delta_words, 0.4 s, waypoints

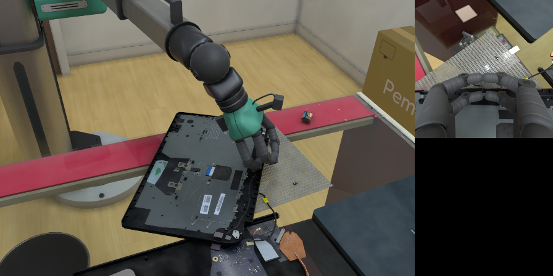R 129 572 656, 50 86 -11, -22 0 -98, 0, tips 18 -8 130, 18 5 130, -18 9 131, -18 -9 131. Camera 602, 0 62 79, 100 0 0

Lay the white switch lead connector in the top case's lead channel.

R left 1 down 8 tipaway 1 tipleft 4t500501501i500498499m500495497r500505497
